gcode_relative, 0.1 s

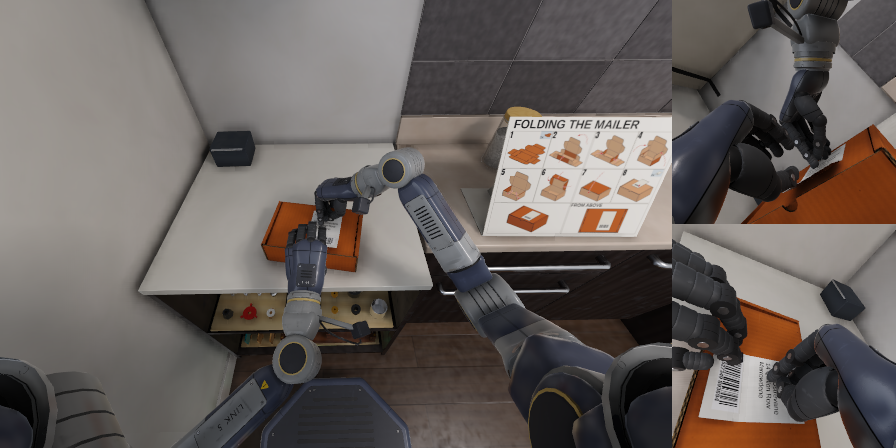R 506 16 84, -3 19 -98, 48 86 15, 0, tips 15 48 117, 26 52 126, 4 45 122, -12 47 119, -28 53 109. L 425 32 110, 88 -1 -48, -48 7 -87, 19, tips 14 -32 124, 22 -66 126, 4 -65 125, -13 -66 122, -27 -67 110. Base. Camera 106 -1 554, 63 -1 -77, -2 -100 0

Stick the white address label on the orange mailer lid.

T2 G91 G1 X0.0 Y0.0 Z0.0 A0.0 B0.0 C0.0 S20.9
T2 M100 (thumb) 0.6 2.5 0.6
